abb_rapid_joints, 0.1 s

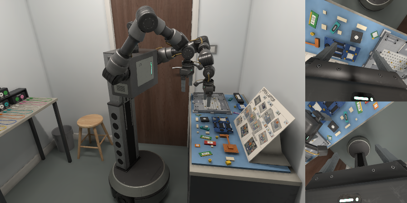R joints 145 -2 -133 107 -33 42 -161, 455 -41 1107, 0 0 -100, 0 -100 0, 110. L joints 108 12 -112 92 -71 18 16, 544 107 965, 0 0 -100, -45 89 0, 110. Torso joints 717. Base. Camera 849 -1110 1509, -47 78 -40, 86 50 -4
T_ROB_R: MoveAbsJ [145.1,-1.6,-132.7,107.2,-32.7,41.5,-160.9], vmax, fine, tool0;
T_ROB_R: g_MoveTo 110.0;
T_ROB_L: MoveAbsJ [108.4,11.9,-112.2,92.1,-70.9,17.6,16.2], vmax, fine, tool0;
T_ROB_L: g_MoveTo 110.0;
Set_torso [716.6];
Set_base [0.0,0.0,0.0];

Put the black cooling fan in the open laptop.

T_ROB_R: MoveAbsJ [145.1,-1.6,-132.7,107.2,-32.7,41.6,-160.9], vmax, fine, tool0;
T_ROB_L: MoveAbsJ [107.6,11.9,-112.5,92.2,-70.5,16.7,16.3], vmax, fine, tool0;
T_ROB_L: g_MoveTo 71.0;
